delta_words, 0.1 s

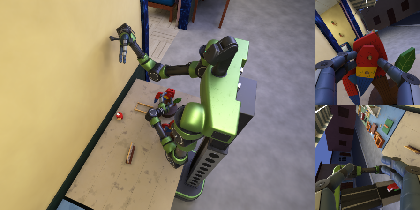R -175 706 821, 0 35 -94, -27 90 33, 56, tips 0 -37 145, 12 36 146, -12 36 146. L 109 1143 889, 30 -1 95, 82 51 -26, 41, tips 0 29 145, 12 -29 147, -12 -29 147. Base. Camera 1366, 2 82 58, 100 -2 0

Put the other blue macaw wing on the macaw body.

R right 0 open 1t500500500i500500500m500501500 L right 0 close 1t500501500i500499500m500499500 B500500500
